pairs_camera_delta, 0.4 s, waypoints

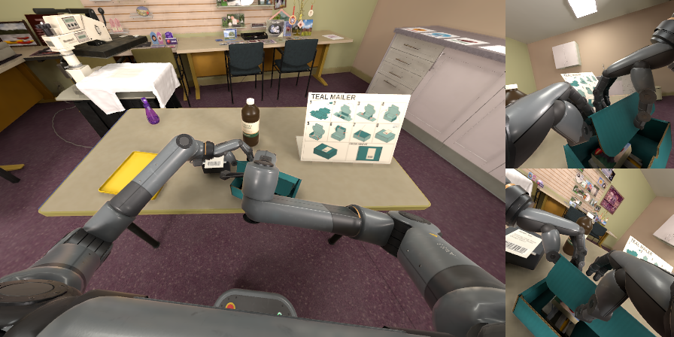R 23 11 587, -2 43 90, 25 -87 42, 61, tips 16 6 124, 27 84 125, 6 84 125, -16 84 121. L -12 -23 620, 70 59 41, -66 75 4, 4, tips 14 -31 123, 24 -51 124, 6 -52 125, -13 -51 119. Base. Head 6 49. Camera 1309, 0 -66 -75

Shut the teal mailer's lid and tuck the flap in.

R: position x=-7 y=+5 z=-19 rotation rx=+0.4 ry=+0.1 rz=-0.1 grip=-21 thumb thumb_x=+2 thumb_y=+11 thumb_z=+0 index index_x=+0 index_y=+0 index_z=+0 middle middle_x=+0 middle_y=+0 middle_z=+0 ring ring_x=+0 ring_y=+0 ring_z=+0 | L: position x=-1 y=+2 z=+0 rotation rx=-0.1 ry=-0.6 rz=+1.1 grip=-4 thumb thumb_x=+6 thumb_y=-23 thumb_z=-8 index index_x=-1 index_y=+16 index_z=-8 middle middle_x=+0 middle_y=+6 middle_z=-3 ring ring_x=+0 ring_y=+0 ring_z=+0 | base forward=+0 left=+0 turn_left=+0.0 | head pan=-0.1 tilt=+0.0
